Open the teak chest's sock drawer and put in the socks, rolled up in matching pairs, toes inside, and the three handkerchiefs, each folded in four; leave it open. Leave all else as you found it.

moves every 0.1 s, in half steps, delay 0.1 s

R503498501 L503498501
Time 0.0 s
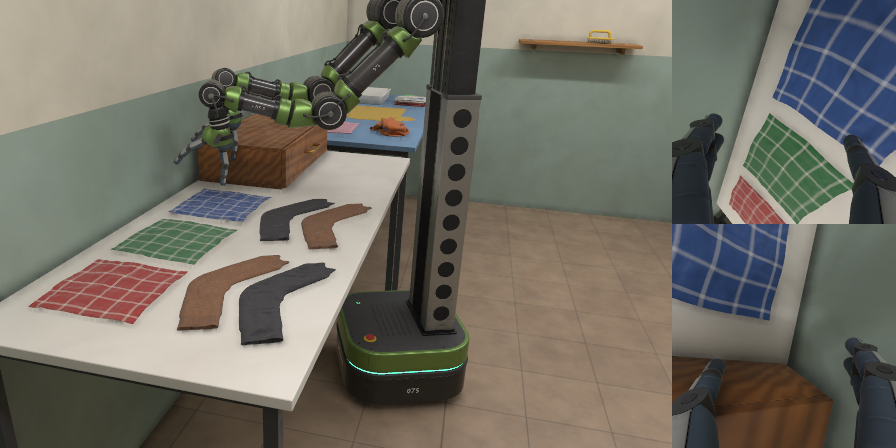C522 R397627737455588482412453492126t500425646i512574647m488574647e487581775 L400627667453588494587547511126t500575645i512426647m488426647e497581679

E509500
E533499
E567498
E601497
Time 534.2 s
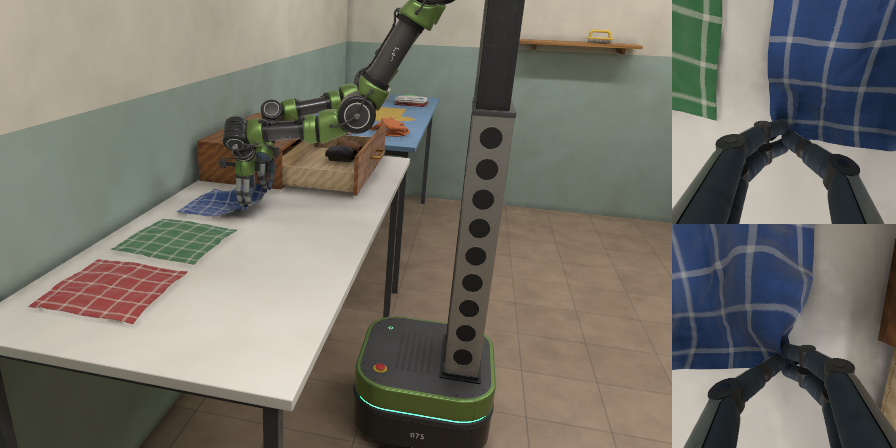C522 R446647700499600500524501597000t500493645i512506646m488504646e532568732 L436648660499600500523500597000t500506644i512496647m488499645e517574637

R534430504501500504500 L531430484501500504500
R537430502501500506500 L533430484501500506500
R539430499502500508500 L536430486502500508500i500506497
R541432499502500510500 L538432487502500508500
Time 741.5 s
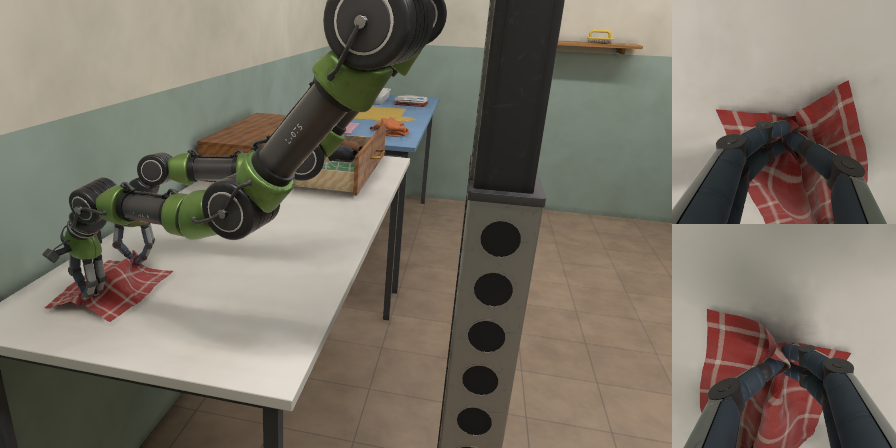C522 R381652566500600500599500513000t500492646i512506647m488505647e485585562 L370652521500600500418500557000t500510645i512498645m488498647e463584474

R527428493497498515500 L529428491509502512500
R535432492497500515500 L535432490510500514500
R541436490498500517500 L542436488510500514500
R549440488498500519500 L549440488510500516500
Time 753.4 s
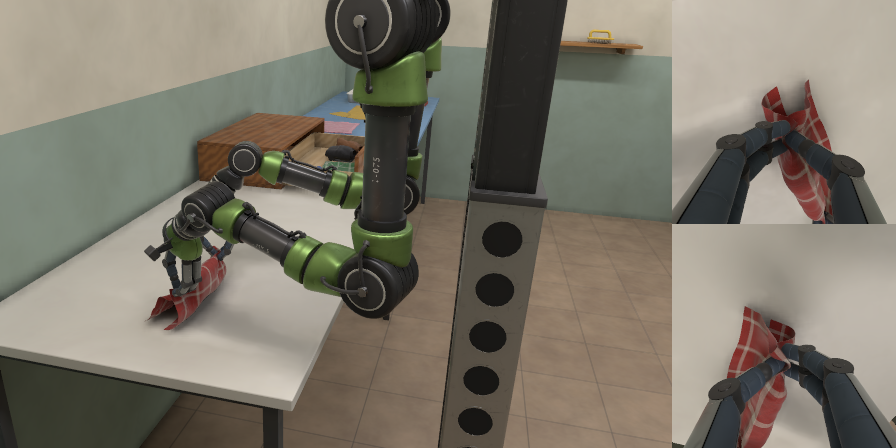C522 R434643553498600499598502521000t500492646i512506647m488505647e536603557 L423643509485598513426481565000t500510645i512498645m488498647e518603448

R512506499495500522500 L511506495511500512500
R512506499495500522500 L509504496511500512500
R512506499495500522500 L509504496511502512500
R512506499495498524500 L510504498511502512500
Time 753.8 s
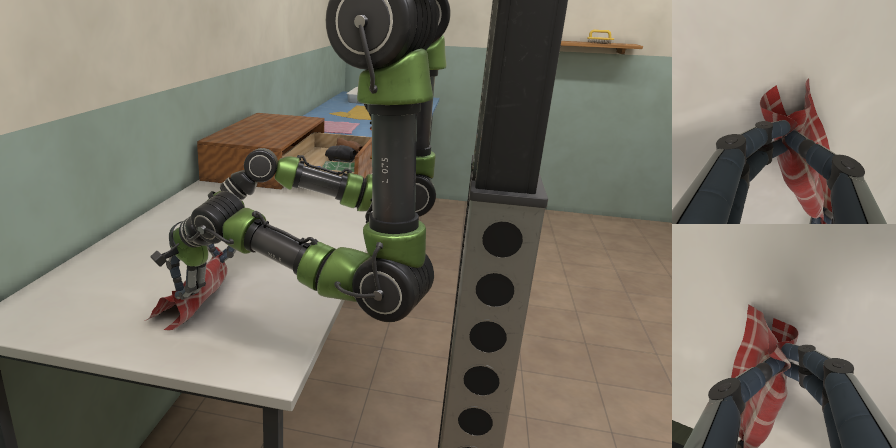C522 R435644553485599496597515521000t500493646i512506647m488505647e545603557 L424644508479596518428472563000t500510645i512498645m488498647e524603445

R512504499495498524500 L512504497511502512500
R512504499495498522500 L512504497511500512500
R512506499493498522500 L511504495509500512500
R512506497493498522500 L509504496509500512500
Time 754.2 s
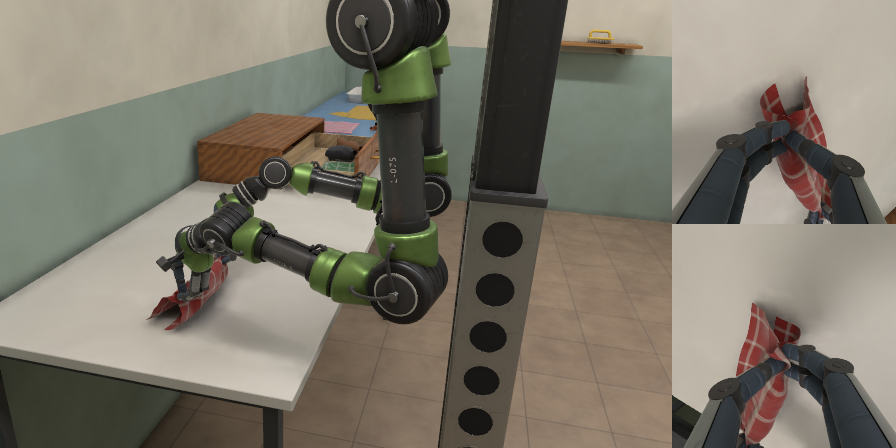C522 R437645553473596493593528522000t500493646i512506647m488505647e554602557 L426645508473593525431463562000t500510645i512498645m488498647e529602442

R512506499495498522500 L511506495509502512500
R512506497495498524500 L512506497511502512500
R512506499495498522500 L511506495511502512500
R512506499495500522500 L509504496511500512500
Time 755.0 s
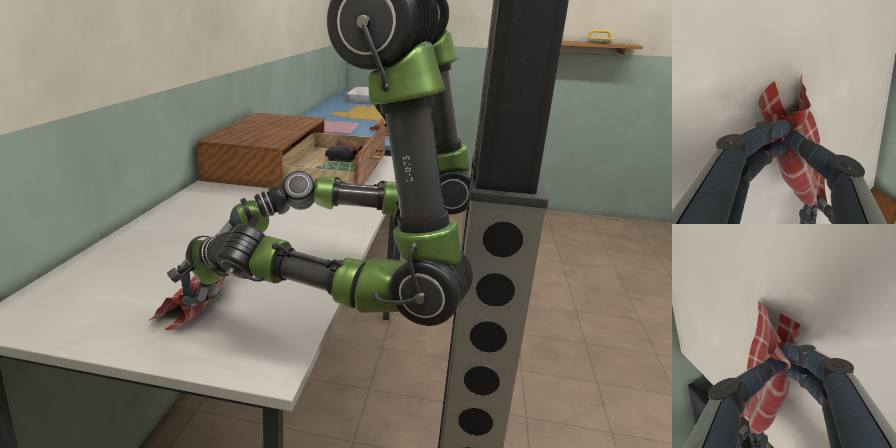C522 R439646552451586487584550521000t500493646i512506647m488505647e566600555 L428647507462586534437448558000t500510645i512498645m488498647e537600438

hold
hold
hold
B499500500
B490500500
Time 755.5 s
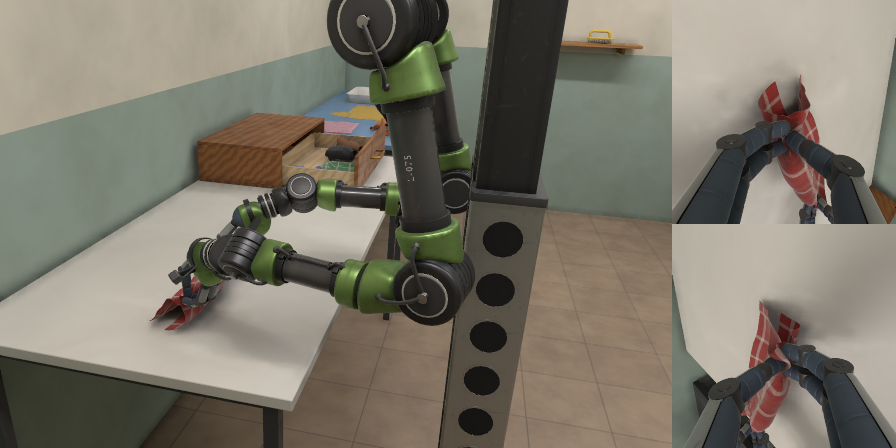C522 R440647552449585487583553520000t500493646i512506647m488505647e568599554 L429647507461585535437447557000t500510645i512498645m488498647e538600438

B475500500
B461500500
B456500500
B462500500
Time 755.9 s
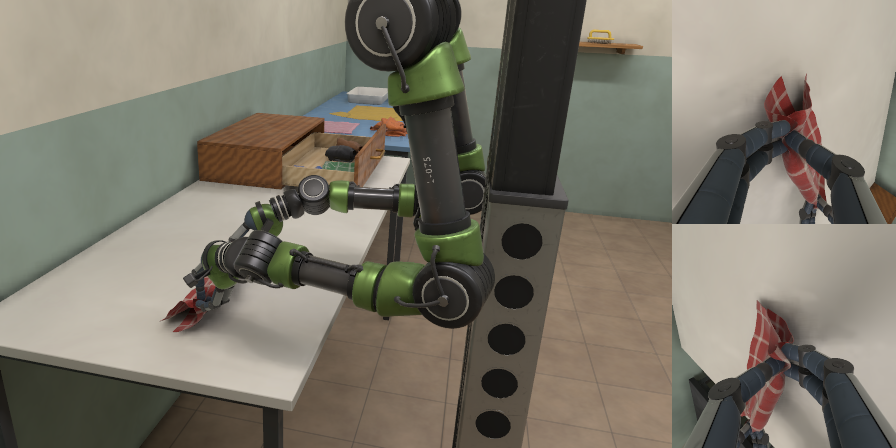C522 R450647550449585487583552520000t500493646i512506647m488505647e577599552 L439647504461585535437448558000t500510645i512498645m488498647e547599436

B476500500
hold
hold
hold
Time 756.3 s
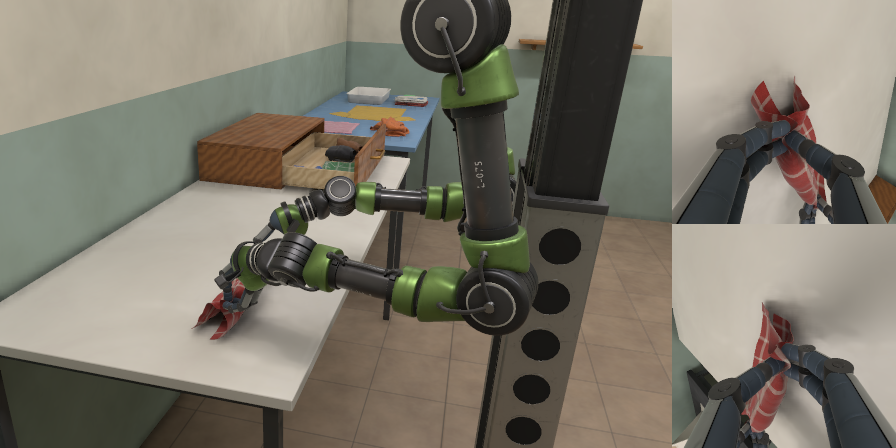C522 R460646547449585487582553520000t500493646i512506647m488505647e587599550 L449646502460585535438447557000t500510645i512498645m488498647e558600433

L500500500
hold
hold
hold
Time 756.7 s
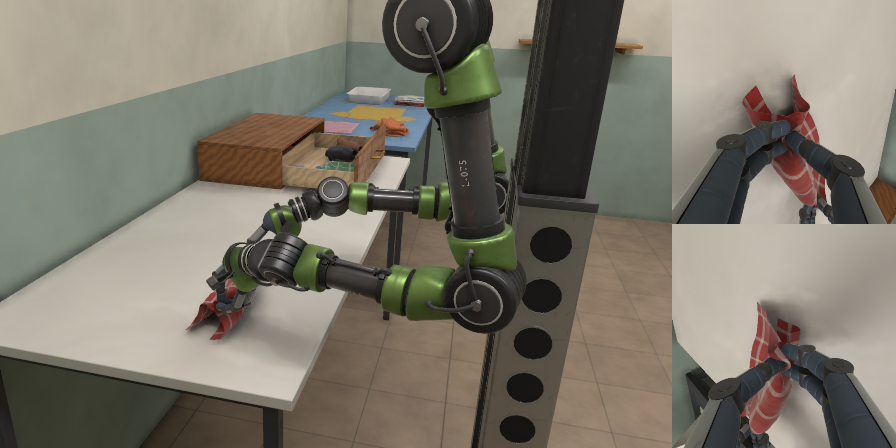C522 R458647548449585487583552520000t500493646i512506647m488505647e587599550 L447647502461585535437447557000t500510645i512498645m488498647e557600433

hold
hold
hold
hold
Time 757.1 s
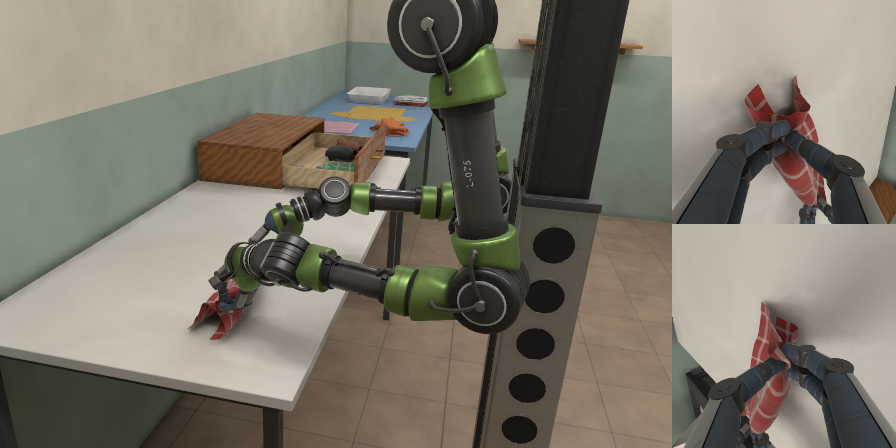C522 R459647548449585487583552520000t500493646i512506647m488505647e587599550 L447647502461585535437447557000t500510645i512498645m488498647e557600433

hold
R504502499 L504502499
R504506499 L506506499
R508512498 L508512498
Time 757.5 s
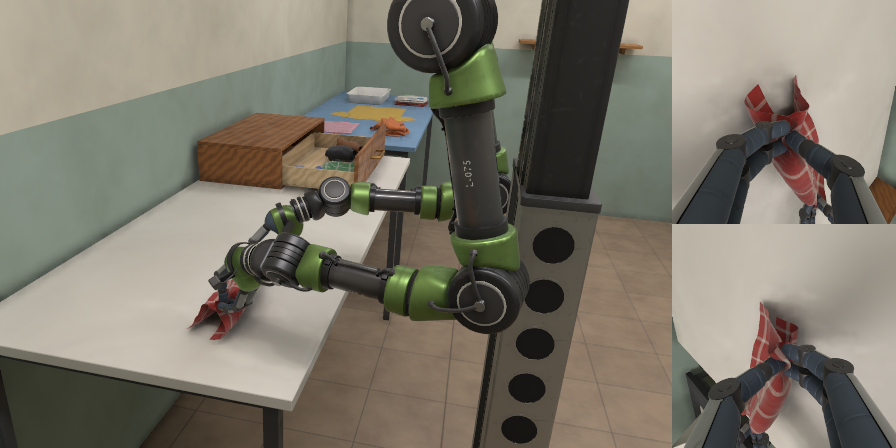C522 R459647548449585487583553520000t500493646i512506647m488505647e587599550 L448647502461585535437447557000t500510645i512498645m488498647e557600433

R510516498 L510516498
R514520497500498502500 L514518497
R516520498 L517520496
R520520497502500500500 L519520495
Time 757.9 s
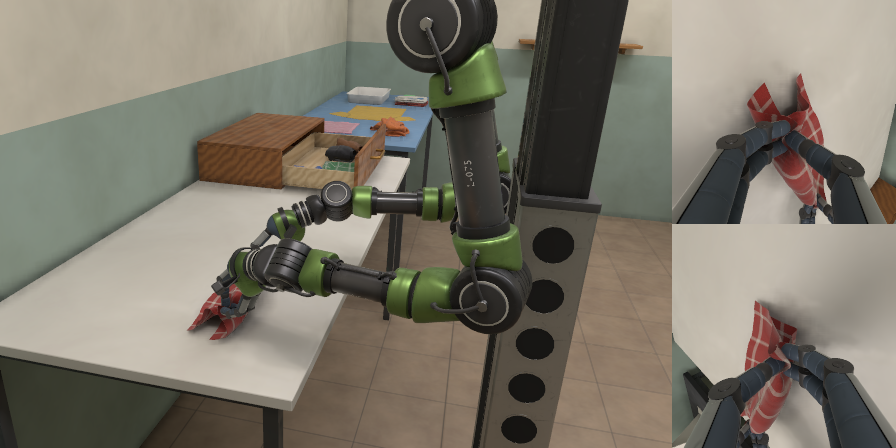C522 R460650547449585487582553521000t500493646i512506647m488505647e588599550 L449650502461585535437447557000t500510645i512498645m488498647e558599433

R521520495501500498500 L521520495500500498500
R521518493501500496500 L521516495499500496500
R519514495501500496500 L519512495497500497500
R516510496 L516510496497500497500
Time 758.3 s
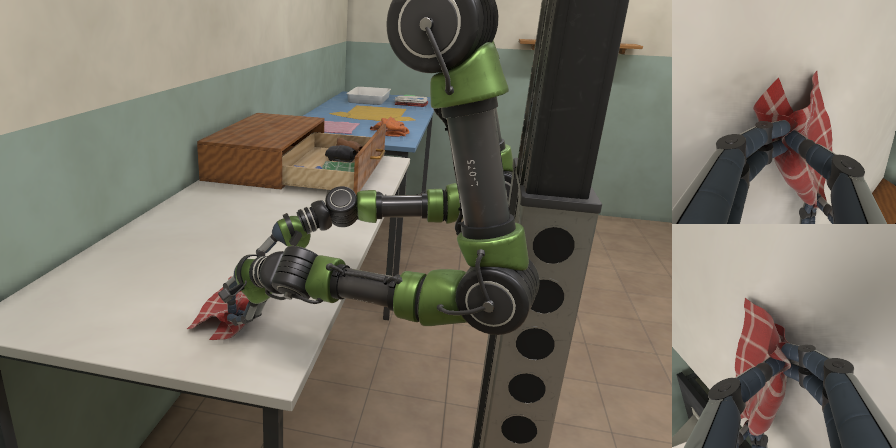C522 R463653547450586487583552521000t500493646i512506647m488505647e590598550 L453653501462586535437448558000t500510645i512498645m488498647e560599431

R514506497 L512506497
R510504498500500498500 L508504498
hold
hold
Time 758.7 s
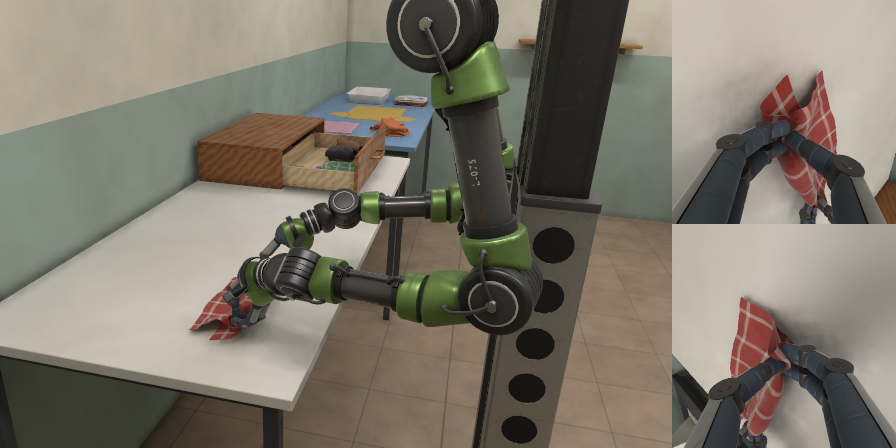C522 R465654546451586488584550521000t500493646i512506647m488505647e591598550 L454654501463586534436450558000t500510645i512498645m488498647e561598430

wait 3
R504498499 L506498499
R508498498501500498500 L512498499498500499500
R514500497 L518498498
R517500496501500496500 L524498496497500497500
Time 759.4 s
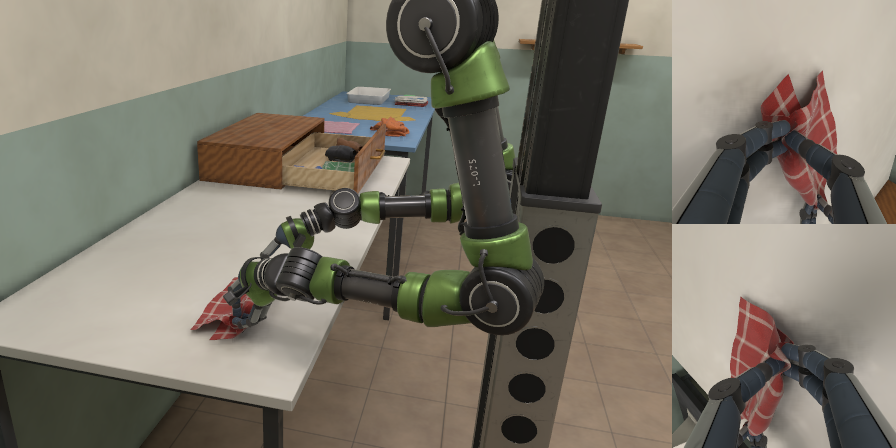C522 R466654546452587488584550521000t500493646i512506647m488505647e592598550 L455654501463587534436450558000t500510645i512498645m488498647e561598430

R521500495501500496500 L527498493497500495500
R523500494502500493500 L531498492497500495500
R523500494502500493500 L532498494497500495500
R521500493502500493500 L530498495497500495500
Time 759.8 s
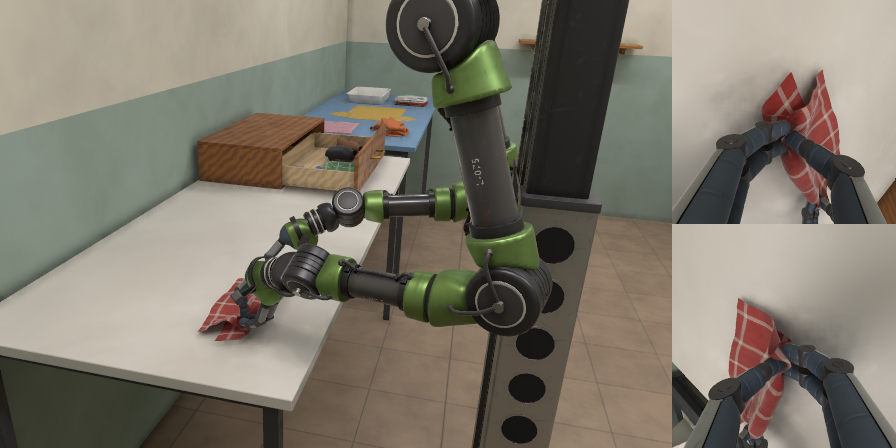C522 R469654546454588489585547522000t500493646i512506647m488505647e594597550 L459654500465588532435453559000t500510645i512498645m488498647e563597428

R519500493 L524498496
R513500495 L517498496497500497500
R508500498500500498500 L512500497
hold
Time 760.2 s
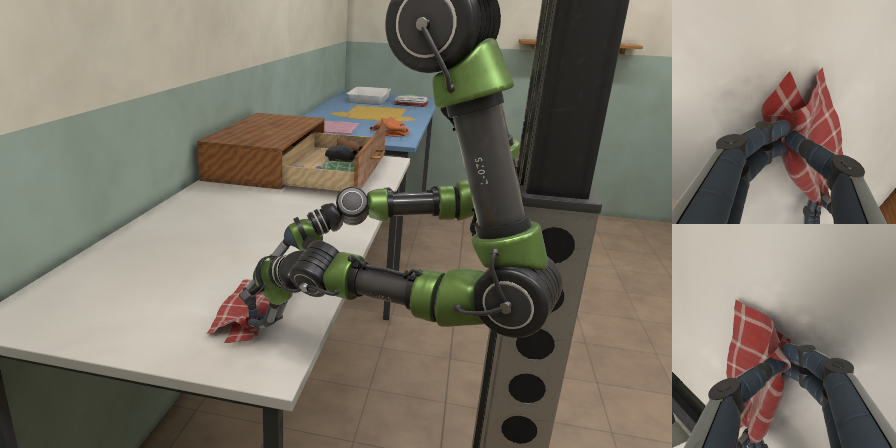C522 R472655545457590490587545522000t500493646i512506647m488505647e596596551 L464654499467590530434455560000t500510645i512498645m488498647e565596425

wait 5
L500500500
hold
hold
R496492501 L494496501
R490484502501500498500 L486488503498502500500
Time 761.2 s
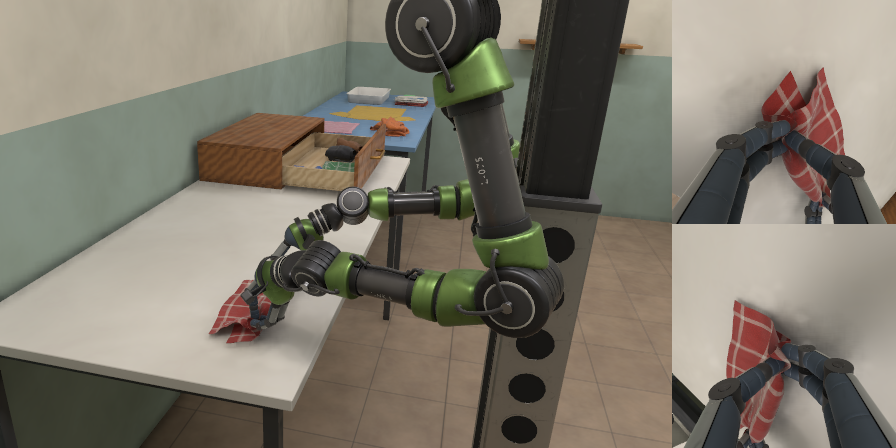C522 R473655544457590489587544522000t500493646i512506647m488505647e596596551 L464654499468590530433456560000t500510645i512498645m488498647e565596425

R481474505 L475478506498502499500
R473466507503500495500 L467470508497502497500
R469456508502500493500 L461462509497502495500
R469448509502500493500 L459454510495502495500
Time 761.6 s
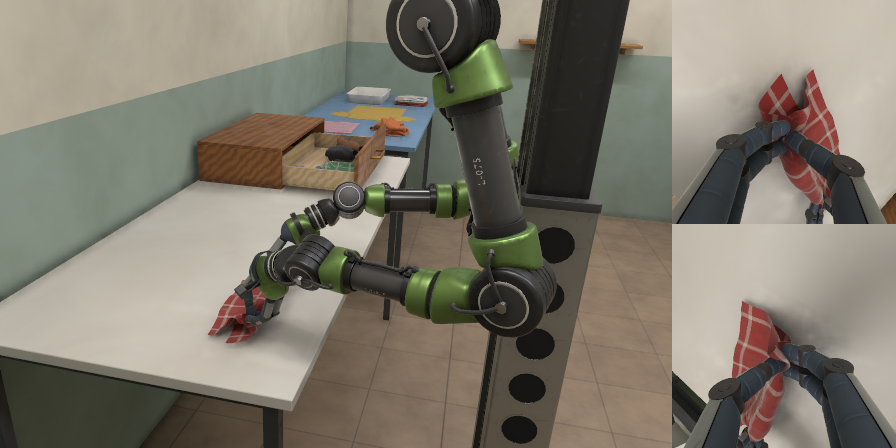C522 R470651545458590490588543522000t500493646i512506647m488505647e594597551 L461651499469590529434457562000t500510645i512498645m488498647e563597427

R475442506502500491500 L465446508495502495500
R483438504502500491500 L475438506495502495500
R490436500502500491500 L486434503494502493500
R496436501502500491500 L494432501492502492500
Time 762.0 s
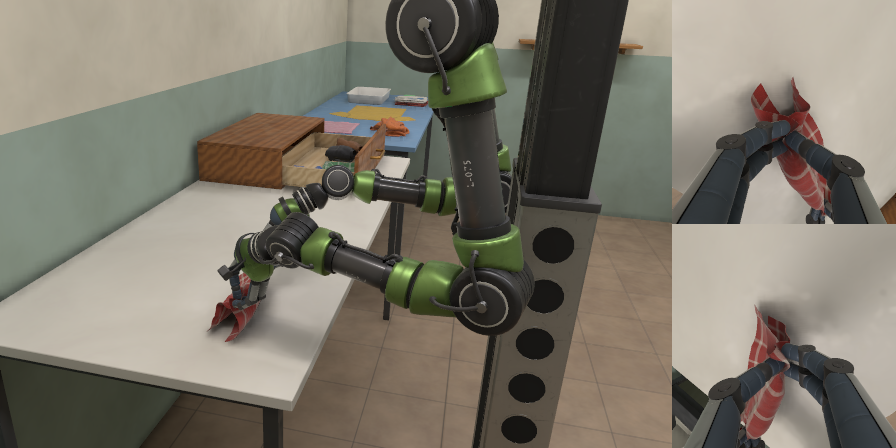C522 R465642546463592491589538523000t500493646i512506647m488505647e588599551 L455643501472592527433461563000t500510645i512498645m488498647e557599432

R500438498502500491500 L498436500492502492500
R500442498502500491500 L500442500492502494500
R501454498 L500452500495502495500
R500464500501500496500 L502464501
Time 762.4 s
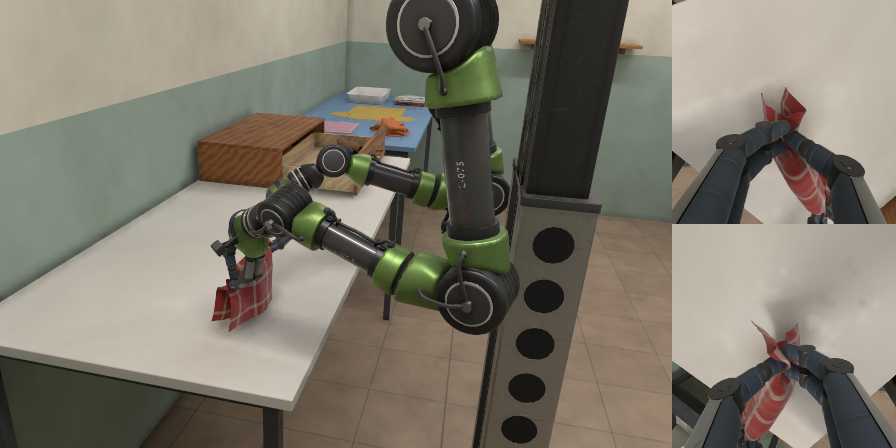C522 R465632546468594492591533523000t500493646i512506647m488505647e584600552 L454632501476594523432467566000t500510645i512498645m488498647e553601434

R502478500501500496500 L502476500
L502488500
hold
hold
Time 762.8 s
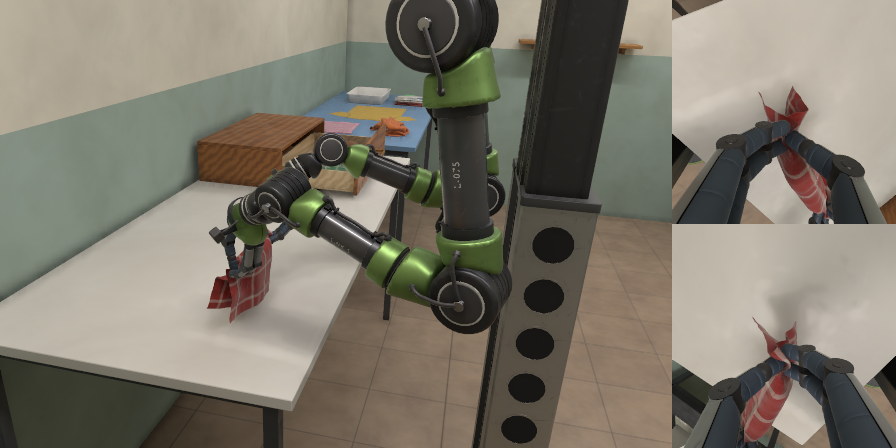C522 R465628546470595493592531524000t500493646i512506647m488505647e581601552 L454628501478595522432469567000t500510645i512498645m488498647e551601435

hold
hold
hold
hold
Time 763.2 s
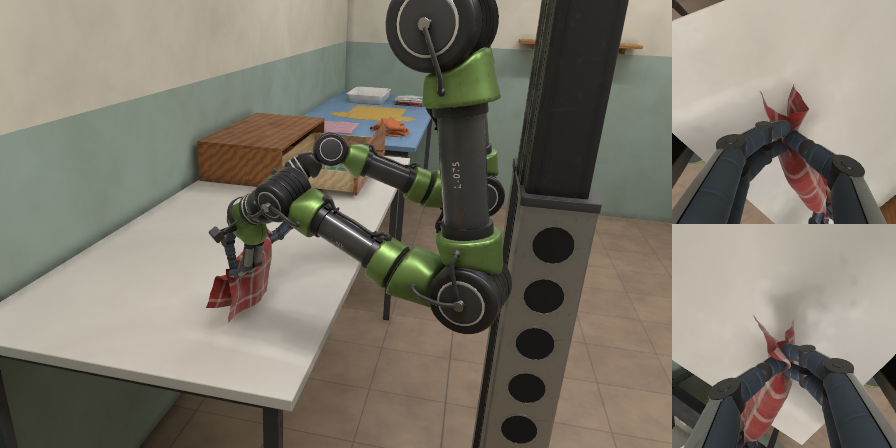C522 R465627546470595493592531524000t500493646i512506647m488505647e581601552 L454628501478595522432469567000t500510645i512498645m488498647e551601435

hold
hold
B496500500
B486500500
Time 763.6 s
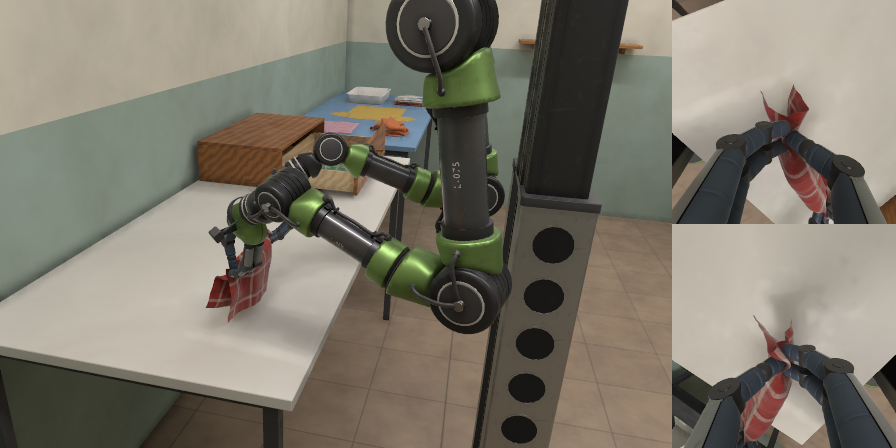C522 R465628546470595493592531524000t500493646i512506647m488505647e581601552 L454628501478595522432469567000t500510645i512498645m488498647e551601435

B473500500
L510496498500500500500 B461500500
B450500500
B442500500
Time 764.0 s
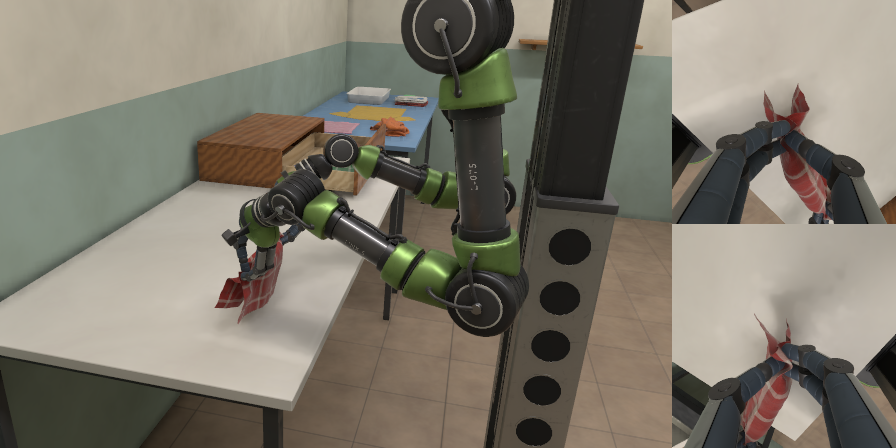C522 R473628544471595493592530524000t500493646i512506647m488505647e591601550 L462628499478595522432469567000t500510645i512498645m488498647e561601433

B437500500
B435500500
B434500501
B437500501
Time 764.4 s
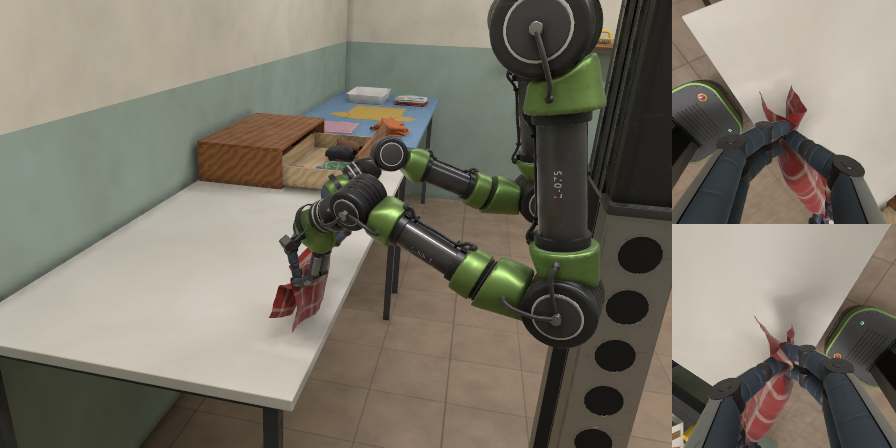C522 R500627538470595493592531524000t500493646i512506647m488505647e616601544 L489628493478595522432469567000t500510645i512498645m488498647e586601427

B442500500
B450500500
B459500500
B471500500
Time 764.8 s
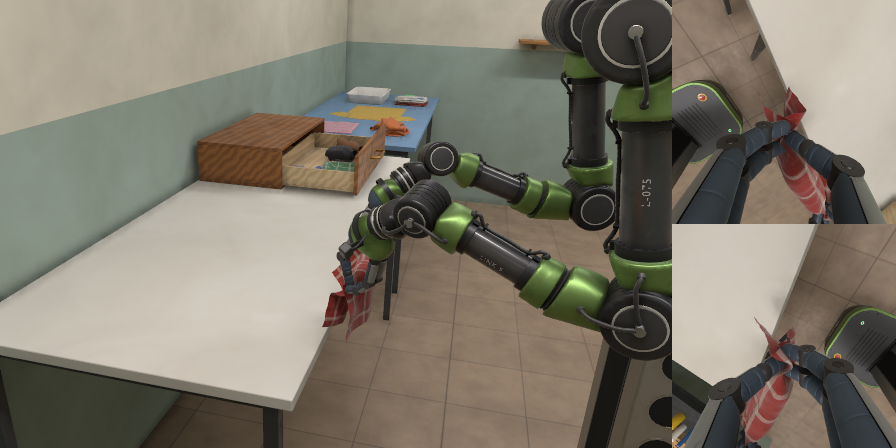C522 R524627532470595493592531524000t500493646i512506647m488505647e640601538 L513627487478595522432469567000t500510645i512498645m488498647e609601421

B484500500
hold
hold
hold
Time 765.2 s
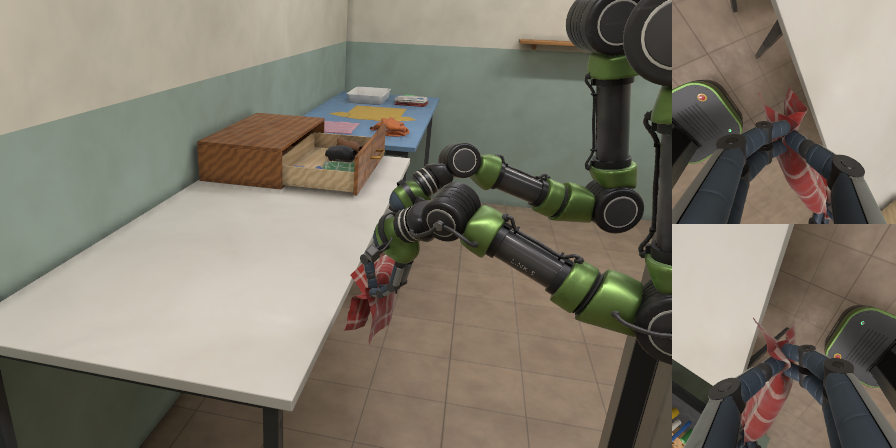C522 R532627530470595493592531524000t500493646i512506647m488505647e648601536 L521627485478595522432469567000t500510645i512498645m488498647e617601419

hold
hold
hold
hold
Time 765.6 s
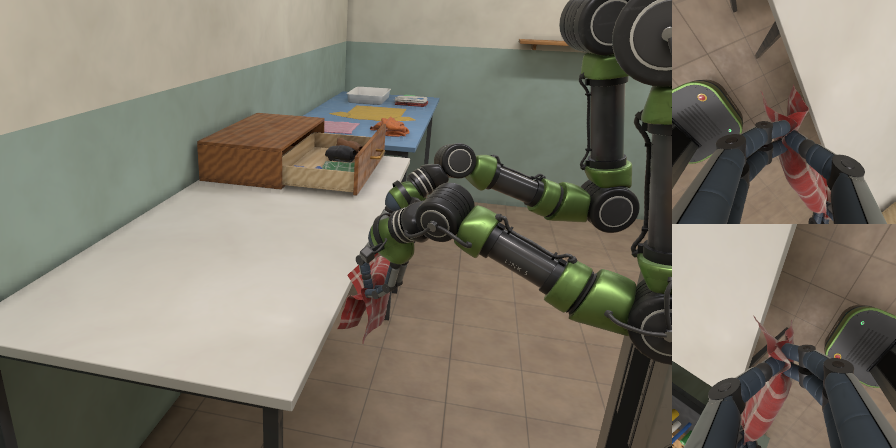C522 R531628530470595493592531524000t500493646i512506647m488505647e647601536 L520628485478595522432469567000t500510645i512498645m488498647e617601419

hold
hold
hold
hold
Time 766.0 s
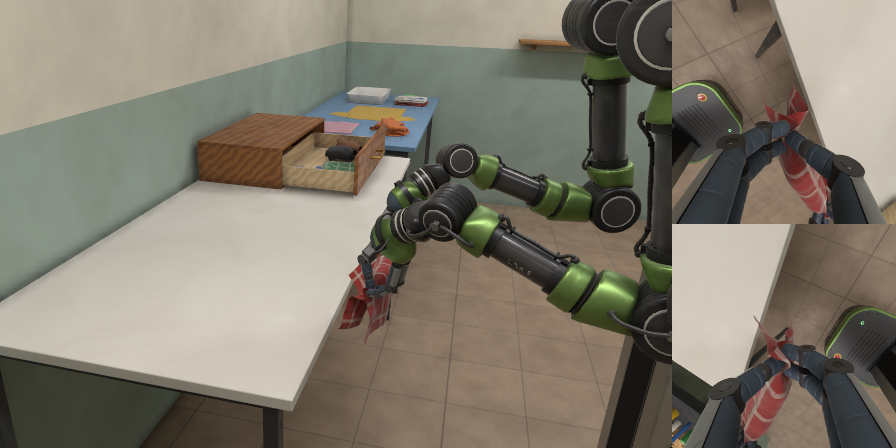C522 R531628530470595493592531524000t500493646i512506647m488505647e648601536 L520628485478595522432469567000t500510645i512498645m488498647e617601419

hold
hold
hold
R502500500501500496500 L504506499498500499500
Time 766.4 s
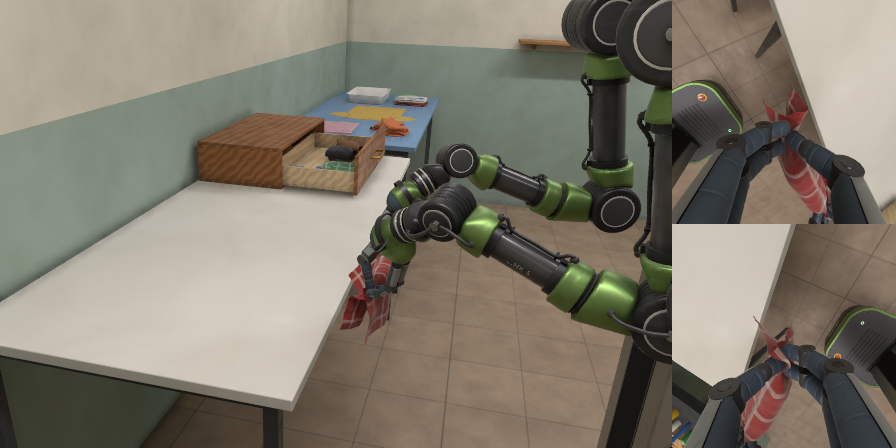C522 R531627530470595493592531524000t500493646i512506647m488505647e648601536 L520628485478595522432469567000t500510645i512498645m488498647e617601419

R504500499502500493500 L506514501497502497500
R504504499503498487500 L510526500494502493500
R506506499504498483500 L512534499492504492500
R506512499505498478500 L510544500492502494500
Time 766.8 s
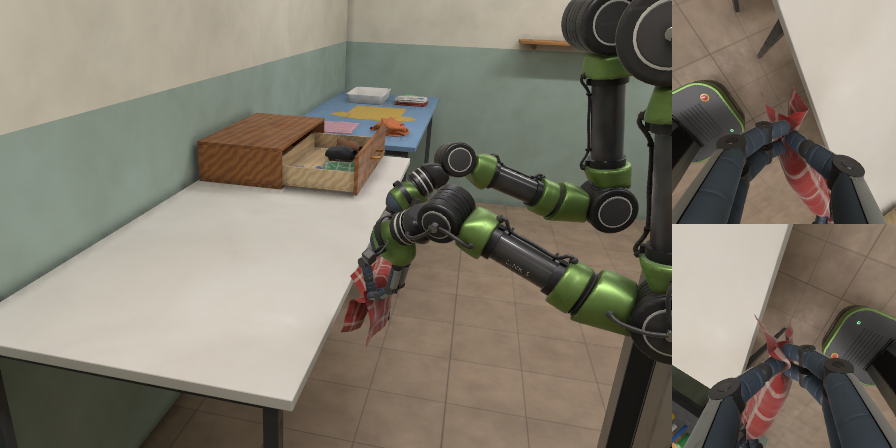C522 R531628530473596493593527524000t500493646i512506647m488505647e646601536 L521630485480596521432471567000t500510645i512498645m488498647e617601419

R506518499507498476500 L506550501495502495500
R503524497508498473500 L502554501495500497500
R502530500508498473500 L502556500497500497500
R501540498505500478500 L502556500
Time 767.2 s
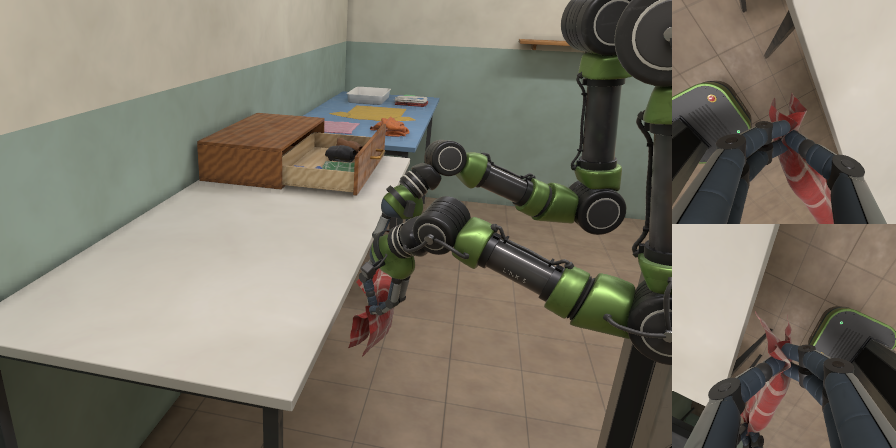C522 R532631530487599497596514526000t500493646i512506647m488505647e639602537 L522638485483597517432476569000t500510645i512498645m488498647e617601419

R502550500503500487500 L500556500498500499500
R502560500 L494548501497500497500
R502564500 L485536506495498495500
R502566500500500500500 L469520509495496495500
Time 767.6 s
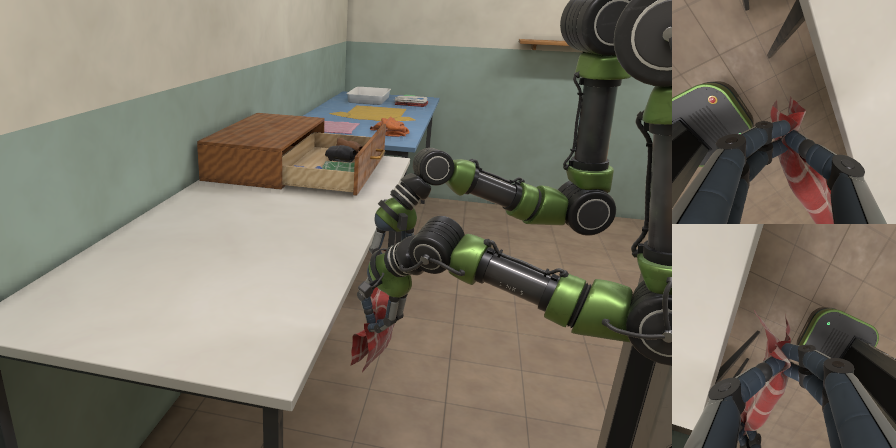C522 R533639530497600499596504527000t500493646i512506647m488505647e635603537 L522647485485598515431479570000t500510645i512498645m488498647e616601419

R496562501 L456510513495494495500
R477544506500502500500 L447504513495494495500
R455524511500504500500 L446500513495496495500
R440508514 L446498513495496497500
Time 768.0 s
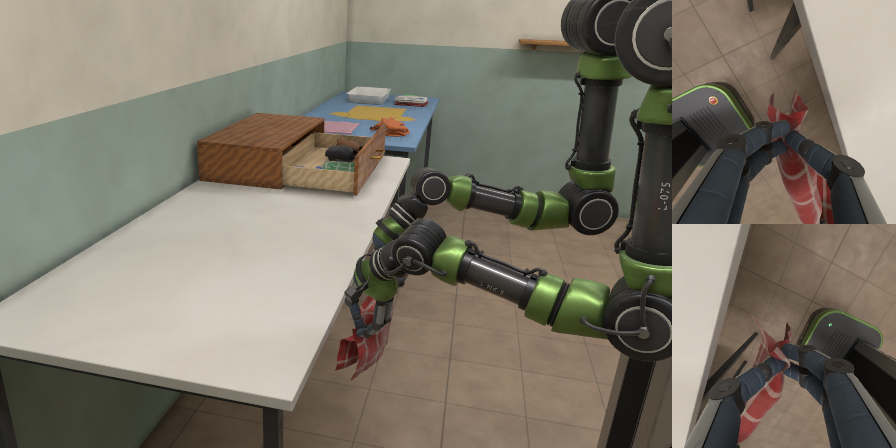C522 R532649530497600499596503526000t500493646i512506647m488505647e636603537 L515650487488599512429483568000t500510645i512498645m488498647e609603424

R434502516500504500500 L446498513497496497500
R434498516500504502500 L446498513497494497500
R434498516500504502500 L446498513497496497500
R434498516500504502500 L446498513495496497500
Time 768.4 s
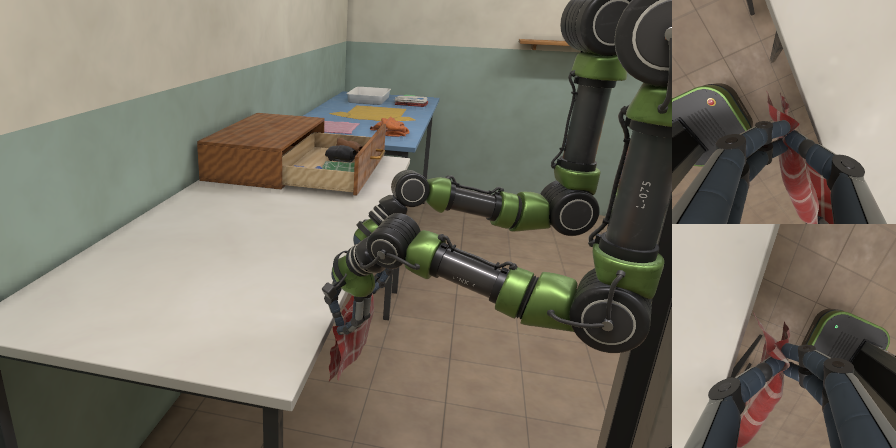C522 R521650532497600499597503524000t500493646i512506647m488505647e625603537 L506650489490599510427486567000t500510645i512498645m488498647e600603429

R434498516500506500500 L446498513495496497500
R434496516 L446496513497496497500
R436496515500506500500 L447496513497496497500
R440496515 L449496512497496497500
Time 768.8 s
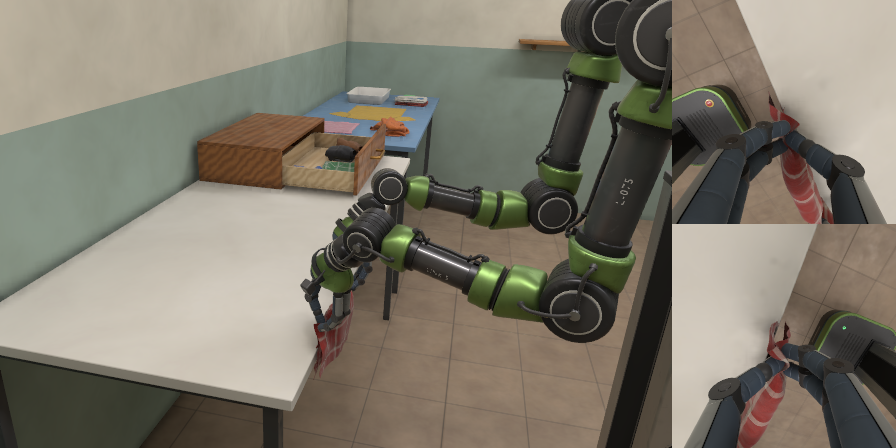C522 R509650535497600499598503521000t500493646i512506647m488505647e614603537 L496650491492599507425490565000t500510645i512498645m488498647e590603435

R446496513500504502500 L455496511497496497500
R455496511500504502500 L463496509
R467496508 L473496507498498499500
R481496505 L484498504
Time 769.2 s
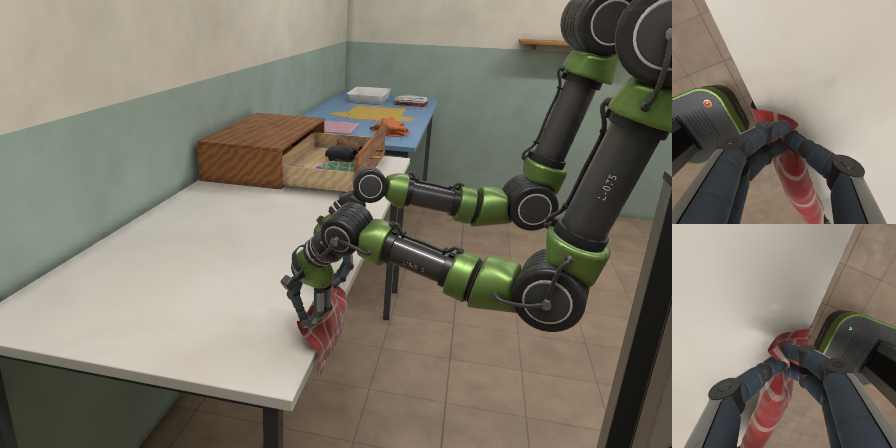C522 R500650538497600499598503519000t500493646i512506647m488505647e605601537 L488650493494600505424492564000t500510645i512498645m488498647e582601439

hold
hold
hold
R502498500
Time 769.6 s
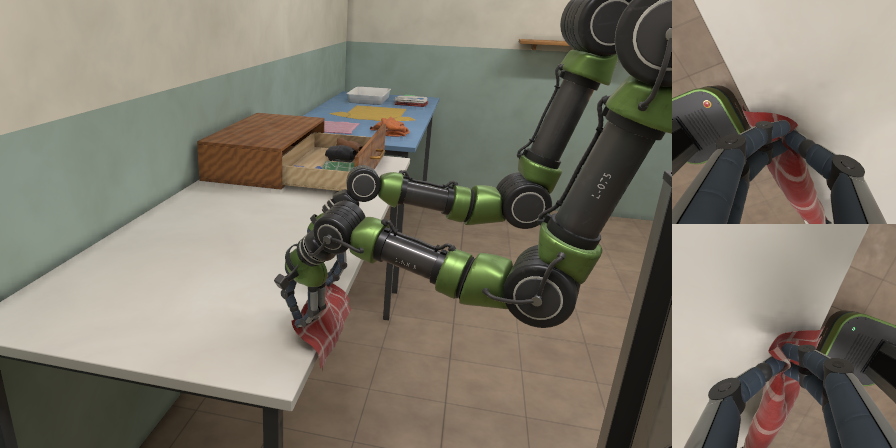C522 R497650538497600499598503518000t500493646i512506647m488505647e602600538 L486650493495600504423493564000t500510645i512498645m488498647e580601440

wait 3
R494498501 L494498501
R486500503500502500500 L486498503500498498500
R475500506500502498500 L475500506
R467502508501504498500 L467502508497496497500
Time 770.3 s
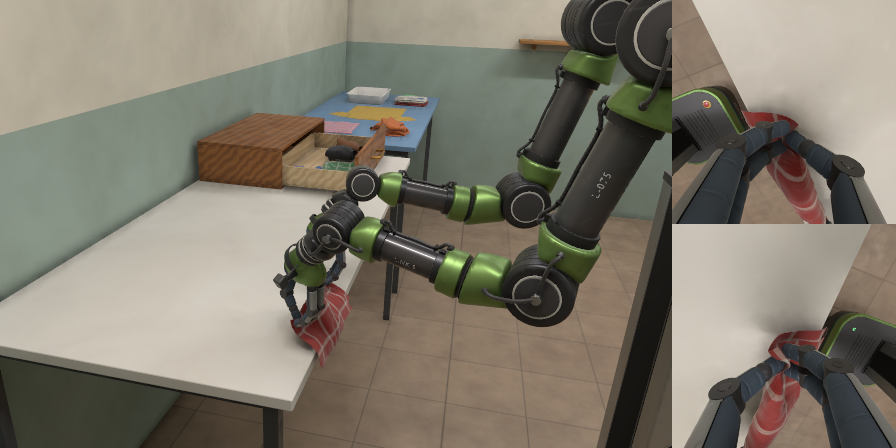C522 R496650538496600499598504518000t500493646i512506647m488505647e601600538 L485650494495600504423493564000t500510645i512498645m488498647e579600440

R459502510501504498500 L459502510497496497500
R455504511501504498500 L453502511495496495500
R452504514501504498500 L451504512497496495500
R450504514500506498500 L449504512497494495500
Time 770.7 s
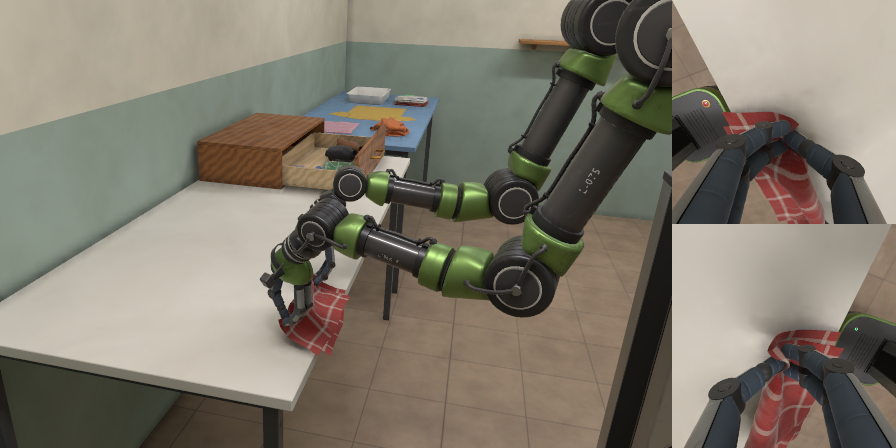C522 R490651540498600500599502516000t500493646i512506647m488505647e594598538 L479651495497600502422496562000t500510645i512498645m488498647e572598444

R450504514500506498500 L449506512497494497500
R451506512 L449506512498494499500
R451506512500504500500 L451508512
R451508512 L451508512500496500500
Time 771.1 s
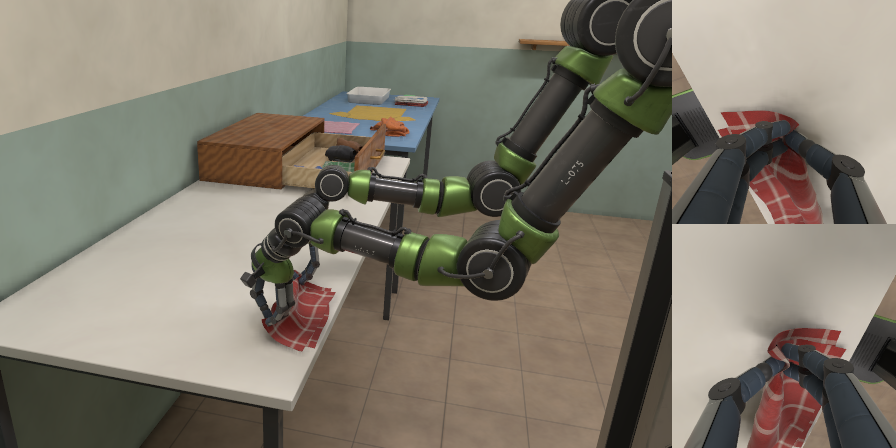C522 R481652542500600500599500513000t500493646i512506647m488505647e585594539 L470652498500600500420500559000t500510645i512498645m488498647e562593448

R452510514500504500500 L451510512500496500500
R454512513 L453512511500494500500
R455512511 L455512511
R461512509500502500500 L461512507500496502500
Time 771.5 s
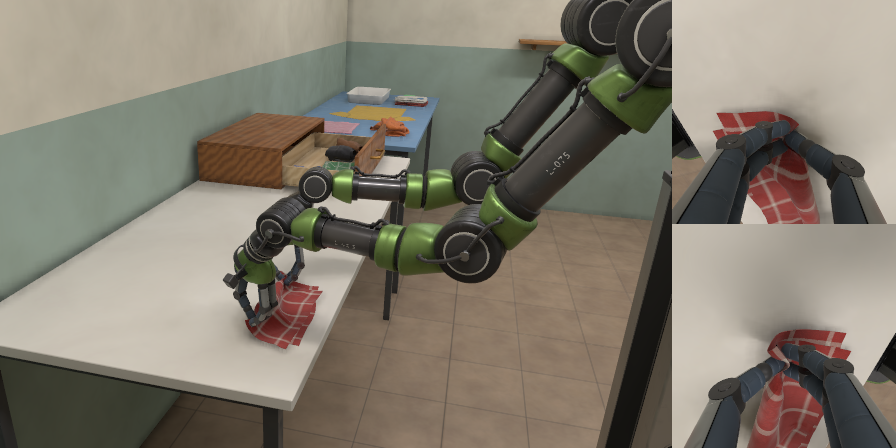C522 R472654545500600500599500511000t500493646i512506647m488505647e576589540 L462654499501600500418500557000t500510645i512498645m488498647e554588452

R469508507 L468508506
R479506505500502502500 L476506504500498502500
R488502503
L496500501
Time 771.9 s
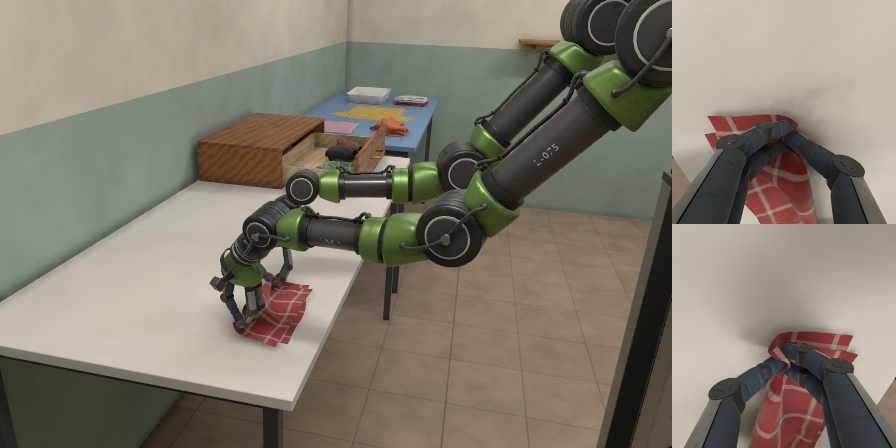C522 R466656546501600500599500510000t500493646i512506647m488505647e569584541 L455656501500600500417500556000t500510645i512498645m488498647e547583454

hold
hold
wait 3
R502498500
hold
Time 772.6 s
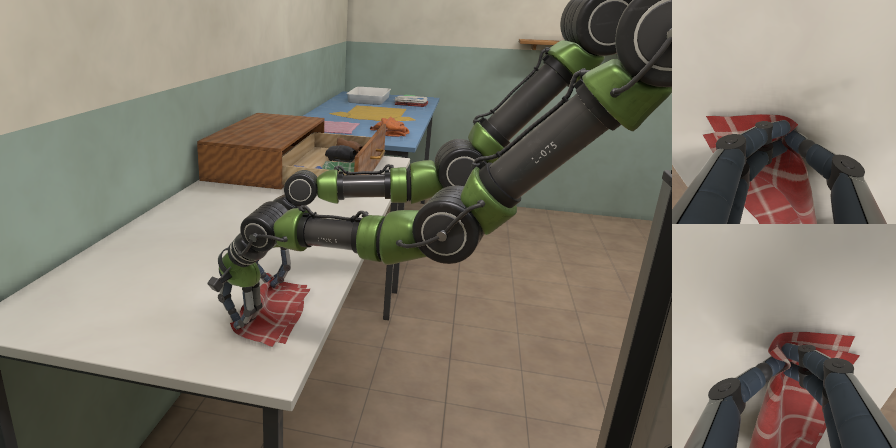C522 R465656546500600500600500510000t500493646i512506647m488505647e568583541 L455656501500600500417500556000t500510645i512498645m488498647e547582455

hold
R500498500t500510496i500493497m500493497 L500498500t500491496i500504498m500507496
R496500501t500505498i500497498m500497498 L498498500t500496499i500499500m500500498
R494500501t500496499i500505499m500506499 L496498501t500502500i500491501m500491499
R494500501t500497500i500503500m500504500 L494498501t500503501m500491500
R494498501t500489500i500510500m500511500 L494500501t500509501i500486501m500485500
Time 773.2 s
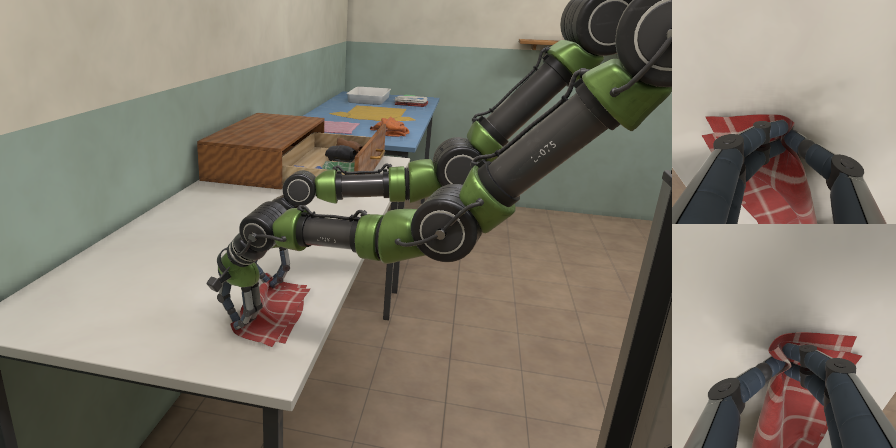C522 R465656547500600500600500510000t500492645i512508646m488507646e567583541 L454656501500600500417500556000t500510644i512494645m488495646e546582455

R494498501t500494500i500505500m500505500 L494500501t500505501i500493501m500492501
R494498501t500491500i500509500m500509500 L494500501t500507501i500492501m500491501
R494498501t500497500i500504500m500504500 L494498501t500504500m500496500
R494500501t500493500i500507500m500507500 L494498501t500506500i500494500m500494500
